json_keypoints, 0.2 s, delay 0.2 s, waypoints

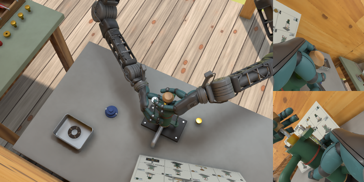R 564 80 133, 13 98 -13, 99 -13 2, 71, tips 15 4 124, 21 90 126, 4 89 125, -12 90 121. L 563 55 255, -14 -93 -34, -99 13 7, 35, tips 15 -21 124, 24 -72 126, 6 -71 126, -10 -40 68. Base. Camera 984 139 1174, -41 -17 -90, -34 94 -3
{"right": {"points": [548.6, -38.3, 148.7, 519.0, 85.4, 131.8, 609.1, 73.9, 133.9], "thumb": [15.2, 3.6, 124.2], "index": [21.0, 89.8, 125.6], "middle": [4.0, 89.3, 125.5], "ring": [-12.3, 89.8, 121.5]}, "left": {"points": [580.8, 166.9, 295.0, 536.1, 58.8, 256.6, 590.8, 51.6, 252.7], "thumb": [14.9, -21.3, 123.7], "index": [24.2, -71.7, 125.9], "middle": [5.6, -71.5, 125.5], "ring": [-9.9, -40.1, 67.6]}, "base": [0.0, 0.0, 0.000]}

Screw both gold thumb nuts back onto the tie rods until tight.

{"right": {"points": [544.8, -67.7, 153.2, 511.3, 56.4, 135.2, 609.6, 43.7, 138.1], "thumb": [15.2, -0.4, 124.2], "index": [21.0, 93.8, 125.6], "middle": [3.9, 94.3, 125.5], "ring": [-12.3, 94.8, 121.5]}, "left": {"points": [585.7, 194.8, 304.8, 539.3, 86.9, 266.8, 596.9, 79.3, 262.7], "thumb": [14.9, -19.9, 124.6], "index": [24.1, -72.2, 125.9], "middle": [6.2, -73.4, 125.4], "ring": [-9.9, -40.2, 68.7]}, "base": [0.0, -0.2, -0.001]}
